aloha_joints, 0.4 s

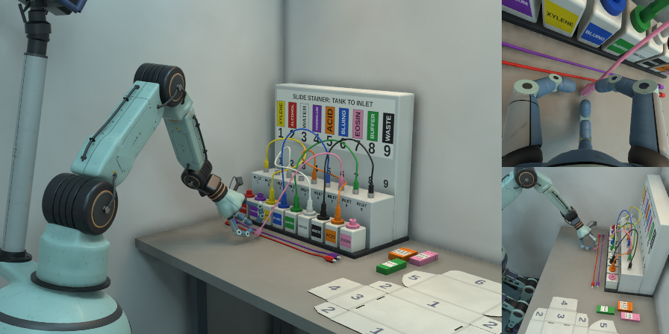R joints -26 36 101 86 -35 31, 590 165 38, 65 -25 -72, -28 -96 9, 32, tips 0 -24 132, 21 12 133, -21 12 133. Torso joints 150. Base. Camera -595 -1218 610, 63 75 -21, 76 -65 0
[-0.459, 0.631, 1.758, 1.509, -0.609, 0.547, 0.23, 0.000, -0.024, 0.132, 0.021, 0.012, 0.133, -0.021, 0.012, 0.133, 0.150, 0.000, 0.000, 0.000]

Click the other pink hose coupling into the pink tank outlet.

[-0.461, 0.636, 1.747, 1.530, -0.632, 0.559, 0.22, 0.000, -0.024, 0.132, 0.020, 0.012, 0.133, -0.020, 0.012, 0.132, 0.150, 0.000, 0.000, 0.000]
